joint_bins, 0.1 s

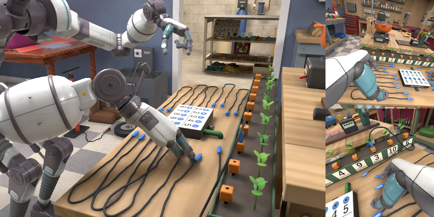R joints 84 47 -47 102 44 -65 97, 871 -197 29, 23 63 -74, 80 -56 -23, 49, tips 21 10 153, 22 105 154, 9 55 92. L joints 60 63 -8 126 66 -69 69, 694 286 195, 17 -62 -77, -96 -27 0, 50, tips 22 -10 153, 21 -106 155, 9 -54 93. Torso joints 284. Base. Camera 1084 -857 409, -35 86 -37, 93 37 0

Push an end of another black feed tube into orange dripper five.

129 124 128 126 121 124 136 108 128 128 128 128 128 128 128 128 128 128 128 128 128 128 128 128 107 128 128 128 128 128 128 128 128 128 128 128 128 128
